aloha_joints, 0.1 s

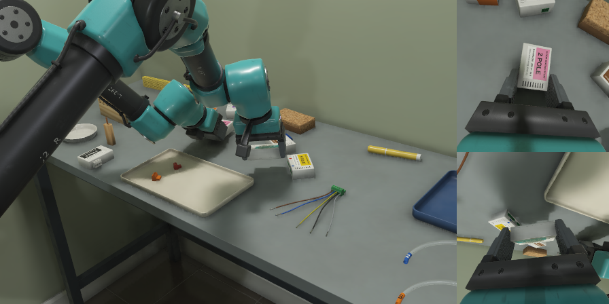R joints -6 52 90 -39 29 9, 767 -197 856, 29 5 -96, -44 89 -9, 74. L joints -11 68 82 -116 30 -63, 859 25 816, 70 8 -71, 12 -99 0, 49. Camera -93 -788 1405, 69 56 -46, 59 -80 -8
[-0.191, 1.179, 1.428, -2.020, 0.522, -1.094, 0.52, -0.097, 0.900, 1.562, -0.686, 0.505, 0.152, 0.79]

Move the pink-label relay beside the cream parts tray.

[-0.193, 1.157, 1.430, -1.991, 0.508, -1.133, 0.42, -0.138, 0.938, 1.561, -0.939, 0.471, 0.626, 0.69]
